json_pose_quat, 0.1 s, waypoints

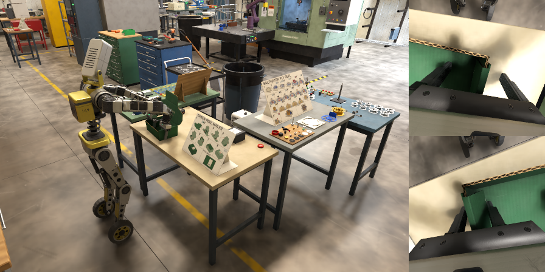R 455 -158 26, -19 1 -98, 7 100 0, 44. L 463 77 25, -20 1 -98, 7 100 0, 110. Base. Camera -505 -1920 1120, 54 69 -48, 79 -61 0
{"right": {"position": [0.455, -0.158, 0.026], "rotation": [0.098, -0.035, -0.995, -0.003], "gripper": 0.044}, "left": {"position": [0.463, 0.077, 0.025], "rotation": [0.099, -0.036, -0.994, -0.004], "gripper": 0.110}, "base": [0.000, 0.000, 0.000]}

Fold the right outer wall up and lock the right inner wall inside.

{"right": {"position": [0.454, -0.159, 0.023], "rotation": [0.105, -0.030, -0.994, -0.003]}, "left": {"position": [0.463, 0.077, 0.022], "rotation": [0.104, -0.032, -0.994, -0.005]}}
